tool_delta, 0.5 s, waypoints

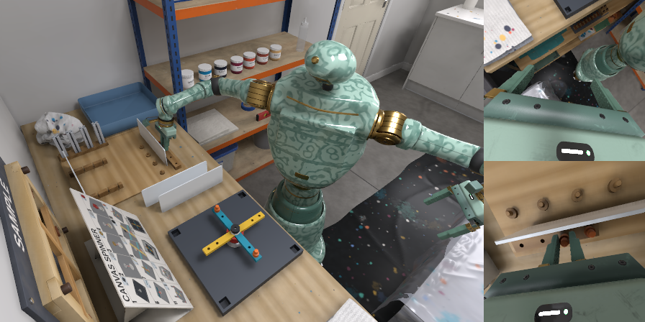R -316 876 1013, -16 98 -11, -61 -1 79, 19. L 585 660 493, -56 83 9, 14 -1 99, 110. Base. Camera 934, 3 68 73, 100 -4 0

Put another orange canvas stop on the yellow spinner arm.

R526459419503501486497 L500500500 B500500500
